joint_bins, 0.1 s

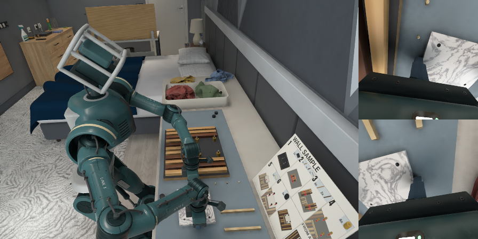R joints 69 69 -87 107 79 -76 -142, 409 -336 25, 0 2 -100, 2 -100 -2, 0. L joints 69 -9 -86 71 -112 88 80, 406 -138 25, 0 -3 -100, 2 -100 3, 0. Torso joints 377. Base. Camera 355 -888 858, 1 85 -53, 100 -4 -5

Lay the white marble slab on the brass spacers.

128 128 128 128 128 128 128 1 128 128 128 128 128 128 128 0 128 128 128 128
